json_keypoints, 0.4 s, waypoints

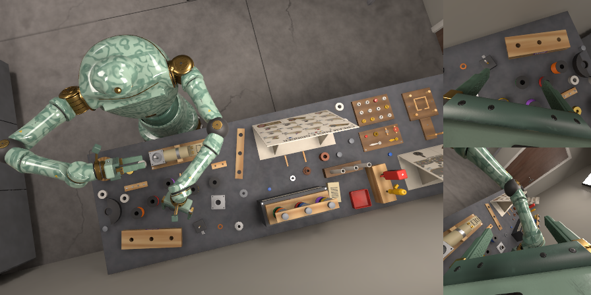R 445 -6 424, 4 95 -29, 38 26 89, 110. L 674 33 200, 41 -32 -85, -61 -79 0, 110. Base. Camera 593 259 1405, -11 4 -99, 29 96 1
{"right": {"points": [440.0, -120.5, 459.5, 420.5, -22.7, 366.4, 469.3, 10.8, 482.1]}, "left": {"points": [624.5, 71.4, 301.8, 634.5, -18.6, 199.7, 714.0, 84.3, 199.6]}, "base": [0.0, 0.0, 0.000]}

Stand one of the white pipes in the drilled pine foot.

{"right": {"points": [473.2, -110.5, 511.5, 474.5, 22.6, 481.6, 558.6, -21.8, 570.3]}, "left": {"points": [624.9, 71.2, 301.6, 634.9, -18.8, 199.5, 714.4, 84.0, 199.3]}}
